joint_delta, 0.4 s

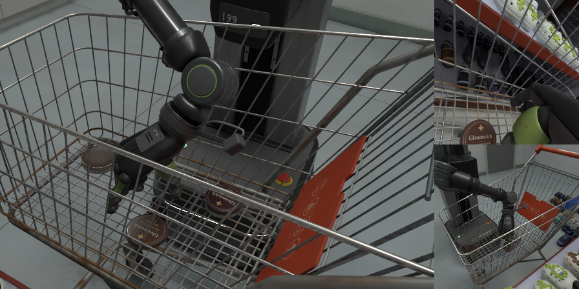R joints 112 12 56 93 80 80 -55, 512 1 515, -1 1 -100, 72 -69 -2, 61, tips 16 -2 113, 17 100 109, 6 50 71, -12 46 64, -26 44 58. Torso joints 386. Camera 917 255 1017, -73 -26 -63, -39 92 8

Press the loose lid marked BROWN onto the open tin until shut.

R494497496498495494505501i501500500m500500500r500500500l500500500
